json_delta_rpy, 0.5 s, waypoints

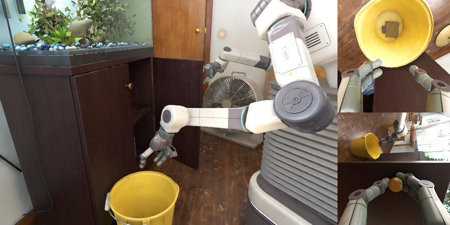R 626 179 646, -24 93 -29, -7 28 96, 13, tips 0 -16 143, 12 12 146, -12 16 144. L 376 603 385, 33 27 -91, -19 96 21, 60, tips 0 44 146, 12 -33 147, -12 -33 147. Camera -269 887 852, 82 -47 -34, -50 -87 -1

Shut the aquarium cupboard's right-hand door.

{"right": {"position": {"x": -21.4, "y": 115.1, "z": 3.5}, "rotation": {"roll": 2.9, "pitch": 0.3, "yaw": -10.5}, "grip": 0.00, "thumb": {"thumb_x": 0.0, "thumb_y": 17.9, "thumb_z": -8.0}, "index": {"index_x": 0.0, "index_y": -7.5, "index_z": -4.2}, "middle": {"middle_x": 0.0, "middle_y": -17.7, "middle_z": -8.3}}, "left": {"position": {"x": 63.6, "y": -52.2, "z": 43.1}, "rotation": {"roll": 13.2, "pitch": -2.7, "yaw": -15.0}, "grip": 0.32, "thumb": {"thumb_x": 0.0, "thumb_y": -11.8, "thumb_z": 0.1}, "index": {"index_x": 0.0, "index_y": 3.1, "index_z": 0.0}, "middle": {"middle_x": 0.0, "middle_y": 2.6, "middle_z": 0.0}}}
